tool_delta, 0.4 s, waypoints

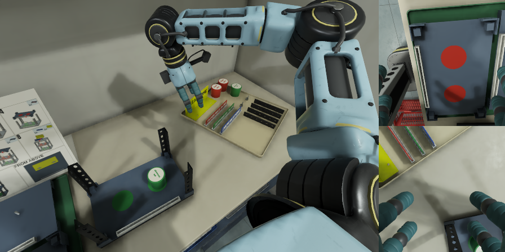R 5 339 443, 28 96 8, 32 -2 -95, 58, tips 19 -37 131, 19 37 131, -19 37 131, -19 -37 131. L -485 389 -114, 8 100 4, -49 0 87, 112, tips 19 66 131, 19 -66 131, -19 -66 131, -19 66 131. Base. Head -39 46. Camera 1445, 0 72 69, 100 0 0

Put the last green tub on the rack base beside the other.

R598408623511470447500i500500500m500500500r500500500 L499500500500500500500 B500500500
